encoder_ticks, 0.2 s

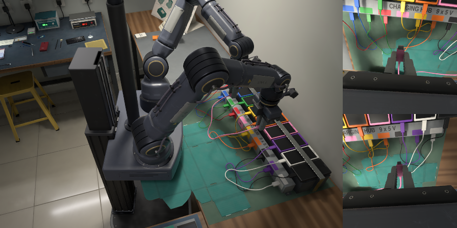R joints -20 31 -1 93 -20 64 13, 468 -104 237, 0 1 -100, 29 -96 -1, 12. L joints 6 29 42 108 -39 68 72, 392 80 235, 0 0 -100, 29 -96 0, 15. Torso joints 550. Base. Camera 148 -795 998, -1 70 -71, 100 0 -2
1817,2396,2038,3111,1818,2778,2192,12,2112,2378,2528,3272,1609,2826,2870,15,550,0,0,2048

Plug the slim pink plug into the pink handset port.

1824,2408,2034,3128,1813,2747,2193,0,2135,2402,2498,3296,1573,2775,2863,0,550,0,0,2048
